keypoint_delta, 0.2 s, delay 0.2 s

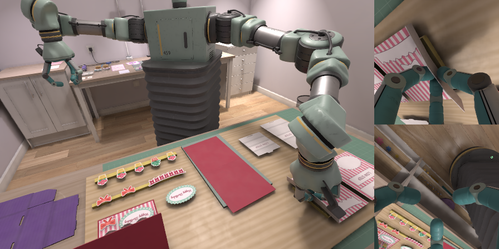R -452 211 671, 0 100 0, 78 0 63, 44, tips 0 -30 133, 26 15 132, -25 15 132. L 295 420 306, 32 94 14, -85 35 -39, 3, tips 0 9 146, 8 -5 146, -8 -5 146. Base. Camera 459, -3 53 85, 100 6 0

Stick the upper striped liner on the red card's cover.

R500500500497500497504500503t500500500i500500500m500500500 L510473505504498501496501497t500491495i493504495m507505495 B500500500
